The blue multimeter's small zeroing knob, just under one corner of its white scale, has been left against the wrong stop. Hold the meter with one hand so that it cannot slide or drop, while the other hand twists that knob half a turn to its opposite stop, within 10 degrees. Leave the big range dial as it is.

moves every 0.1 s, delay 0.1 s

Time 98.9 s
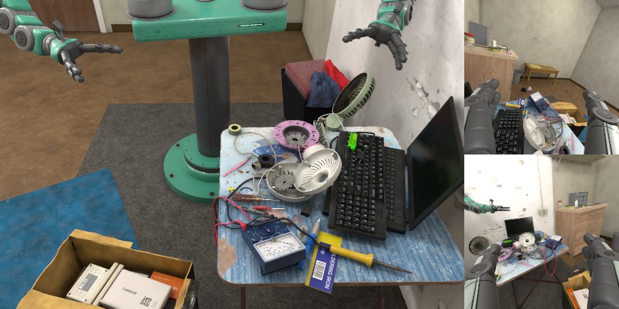C541 R410612476587507452452505413126t500425646i512574647m488574647e334554542 L591603471450507413415478547126t500575645i512426647m488426647e623539555

hold
Lt500502499i500498499m500498499
Lt500510494i500490495m500490495
Lt500519488i500480489m500480489
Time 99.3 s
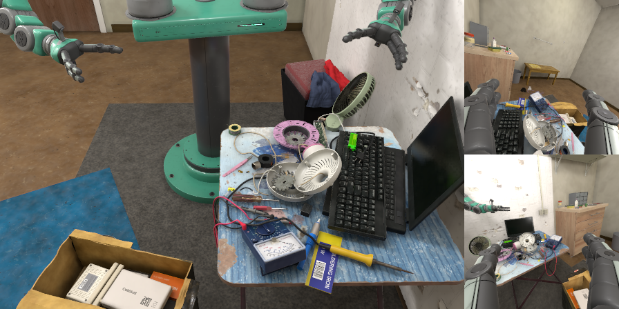C541 R410612476587507452452505413126t500425646i512574647m488574647e334554542 L591603471450507413415478547126t500576645i512425646m488425646e623539555

Lt500523483i500476484m500476484
Lt500518485i500481486m500481486
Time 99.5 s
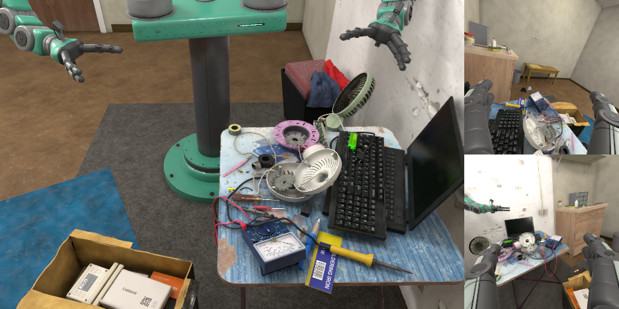C541 R410612476587507452452505413126t500425646i512574647m488574647e334554542 L591603471450507413415478547126t500588638i512413640m488413640e623539555

hold
hold
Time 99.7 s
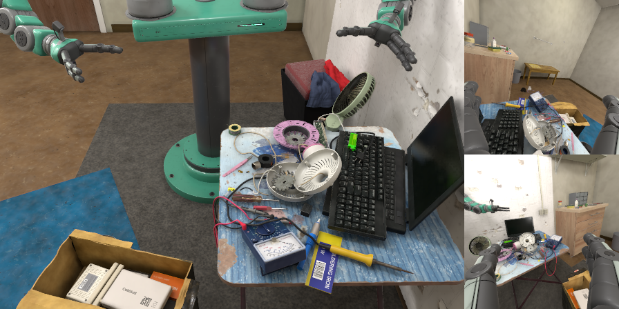C541 R410612476587507452452505413126t500425646i512574647m488574647e334554542 L591603471450507413415478547126t500600627i512400630m488400630e623539555

hold
Lt500500501i500501500m500501500
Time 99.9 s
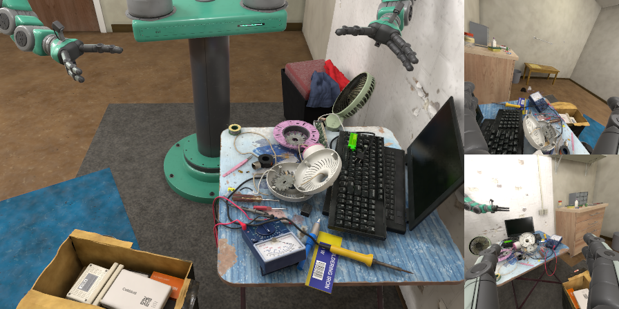C541 R410612476587507452452505413126t500425646i512574647m488574647e334554542 L591603471450507413415478547126t500602626i512400630m488400630e623539555

R503501497501500501500t500506500i500494500m500494500 L498502498500500499500t500495505i500505503m500505503
R508503494501501502500t500512500i500489500m500489500 L496505495501501498500t500495504
R515505488502502504500t500511500i500489500m500489500 L493509489501502496500t500495504
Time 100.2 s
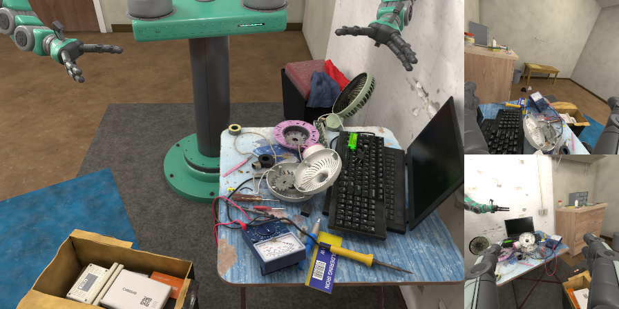C541 R411612476587508452452505413126t500426646i512572647m488572647e334554541 L591603471450507413415478547126t500601627i512403632m488403632e622539555

R522508482504503506500t500509499i500490499m500490499 L489513484502502493500t500497502i500502501m500502501
R531512474505504508500t500507500i500489500m500489500 L484518478502503491500t500495503i500503502m500503502
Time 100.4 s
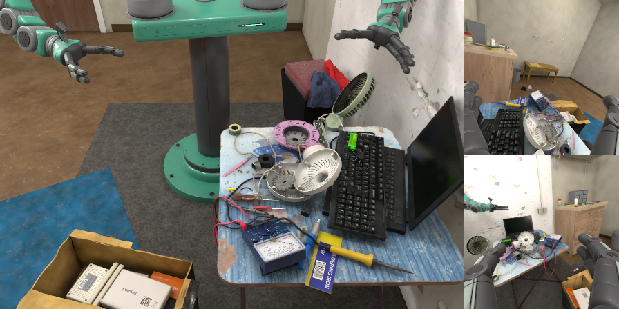C541 R414613474587510451450505413111t500435646i512564647m488564647e336554540 L589605469449509414415480548126t500597630i512405633m488405633e622540552

R537514469506505509500t500506500i500489500m500489500 L481521474502504489500t500499501i500501500m500501500
R541514468507505510500t500506500i500488500m500488500 L480523471503504488500i500499499m500499499
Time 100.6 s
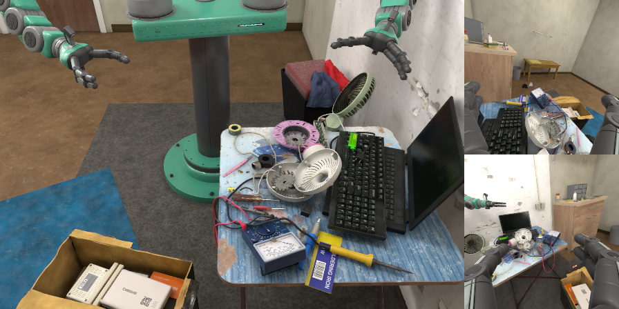C541 R420616468585516449448505415101t500440646i512558647m488558647e340554536 L586609465448514416415485550126t500595631i512406634m488406634e619540547

R542514467507506511500t500506500i500489500m500489500 L480524471503504488500i500499499m500499499
R542515467506506511500t500507500i500489500m500489500e538497473 L480524471503505488500
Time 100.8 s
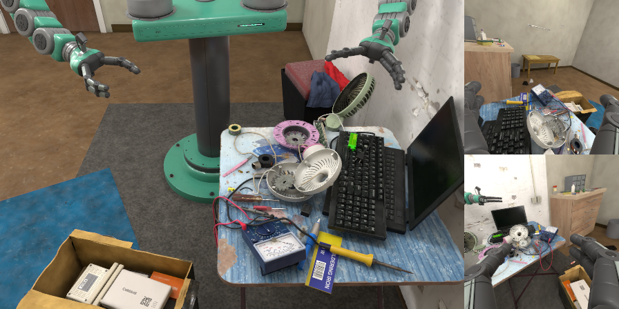C541 R428619461582525448445506417090t500443646i512551647m488551647e347553531 L582614459447520418415491553126t500595632i512407634m488407634e615541540

R541516467506506511500t500508500i500488500m500488500e542493467 L479525471503505488500
R540517467507506512500t500509500i500488500m500488500e546491465 L479525471503505488500
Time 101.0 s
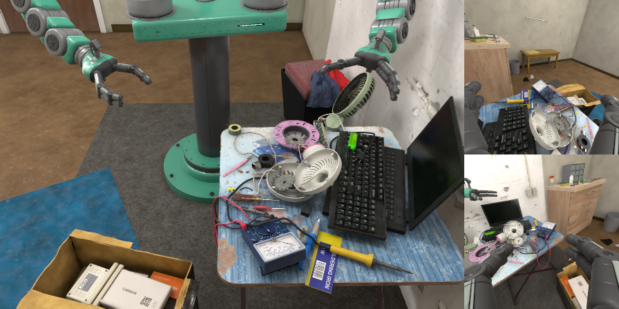C541 R437622454577533446441505419080t500447646i512544647m488544647e355553525 L578619453445526420417497556126t500595631i512407634m488407634e611543533

R540517466507506512500t500509500i500488500m500488500e549493466 L480525472503505489500
R539516467506506511500t500509500i500495500m500495500e550496469 L480523473502505489500
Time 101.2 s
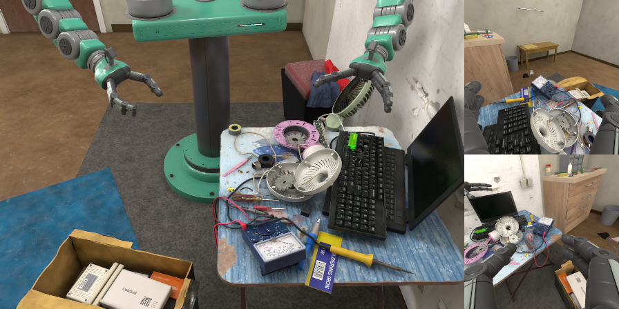C541 R445626447573541445438505421068t500452646i512537647m488537647e365551517 L573625447445532423420503559126t500595632i512407634m488407634e606544525

R539515469506506510500t500509500i500495500m500495500e551498473 L481523474502505489500
R537515472505506510500t500511500e550501477 L482522475503505490500
